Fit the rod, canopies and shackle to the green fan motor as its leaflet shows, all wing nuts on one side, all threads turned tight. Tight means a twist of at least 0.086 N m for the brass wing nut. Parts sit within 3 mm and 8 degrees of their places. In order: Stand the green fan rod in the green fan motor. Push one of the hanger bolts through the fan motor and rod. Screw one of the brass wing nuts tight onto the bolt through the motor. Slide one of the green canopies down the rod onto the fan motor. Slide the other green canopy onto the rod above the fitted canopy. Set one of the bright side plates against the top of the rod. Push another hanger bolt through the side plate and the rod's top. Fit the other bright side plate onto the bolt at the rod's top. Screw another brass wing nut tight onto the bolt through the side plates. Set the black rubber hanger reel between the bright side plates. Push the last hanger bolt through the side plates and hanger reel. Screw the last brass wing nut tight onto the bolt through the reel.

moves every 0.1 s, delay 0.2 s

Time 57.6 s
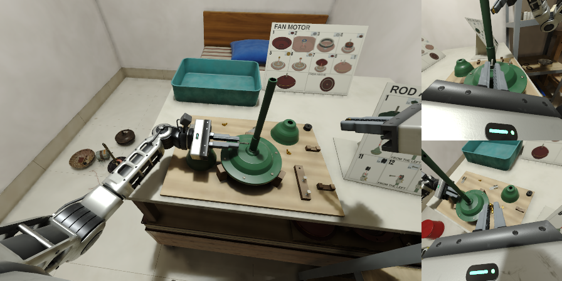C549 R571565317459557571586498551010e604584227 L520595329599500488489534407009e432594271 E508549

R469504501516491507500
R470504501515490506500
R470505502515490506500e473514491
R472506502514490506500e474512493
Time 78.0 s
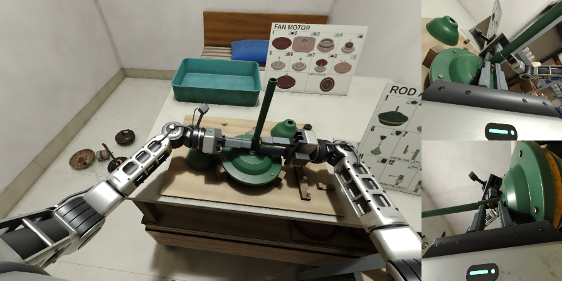C549 R534594327401498513498600507028e587590248 L528595328599508491498440420009e431593274 E508549

hold
R500500500500501500472
hold
R500500500500500500500
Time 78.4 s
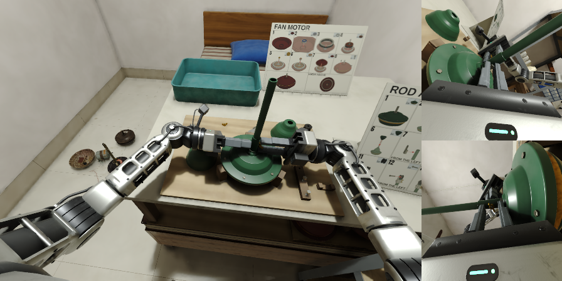C549 R534595327401497513498600509027e586591248 L528595328599508492499436423009e431592274 E508549

hold
R500500500498500500500 L500500501504500500500
R500500500488500502500 L500500501523501498500
R500500500478499503500 L500500501544503496500
R500500500473499504500 L500500501555504496500
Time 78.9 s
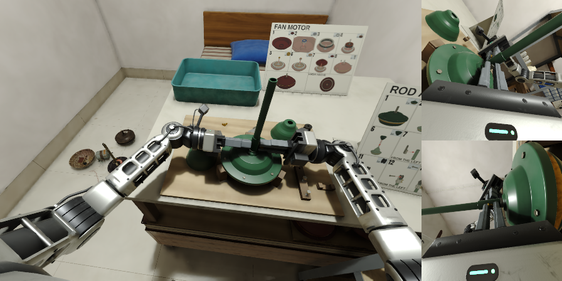C549 R534595327401497513498600508010e586591248 L528595328599508492498438422009e431592274 E508549

R500500500472499504500 L500500501557504496500
R500500501472499504500e502499501 L500500500557504495500
R500500501473498503500 L500500500556504495500
R500500500473499503500 L501500500556505496500e509503496
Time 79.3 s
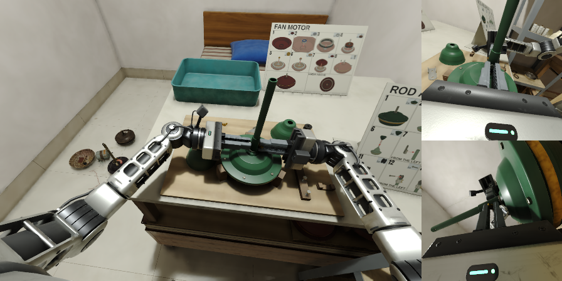C549 R534595327401497514493596472010e588590248 L528595328599508492492505401009e433594273 E508549

R501501500472499503500 L501500500556505496500
R500501500472499504500 L500501500556505496500
R500501500474499503500 L500501500553504496500
R500501500483500502500 L501501500534502498500
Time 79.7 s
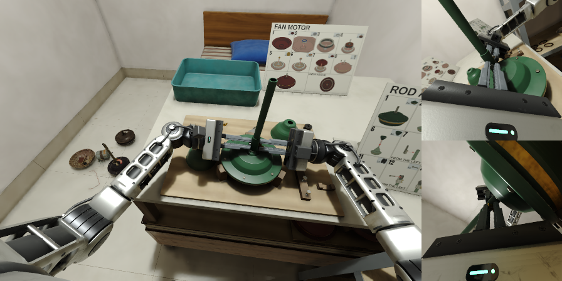C549 R534594327401497513489576436010e590589248 L528595328599508492489577438009e436595271 E508549

hold
L500501500502501500500
hold
hold
